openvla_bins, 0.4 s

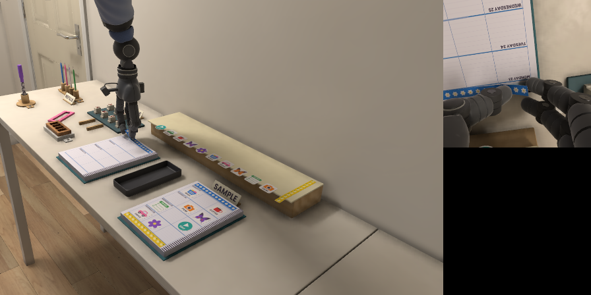R -297 -59 1291, -6 89 44, -50 -41 76, 15, tips 0 -19 177, 15 21 178, -15 17 178. Camera 530, 5 -89 -44

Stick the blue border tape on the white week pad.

129 133 130 138 124 135 20 128 129 128 128 124 127 128 128 128
